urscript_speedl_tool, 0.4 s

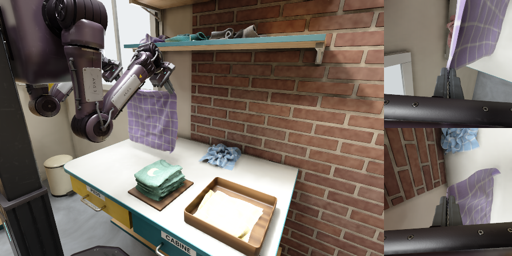R -97 126 928, 36 77 54, -43 64 -63, 2. L -388 126 1127, 37 76 54, -43 65 -63, 2. Base. Camera 530, 0 32 95, 100 -1 0

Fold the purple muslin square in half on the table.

speedl(in_tool([0.001, 0.000, 0.000, 0.00, 0.00, 0.00]), a=5) # right
rq_move(251) # right
speedl(in_tool([0.001, 0.000, 0.000, 0.00, 0.00, 0.00]), a=5) # left
rq_move(255) # left
set_base([-0.010, 0.122, -0.004])
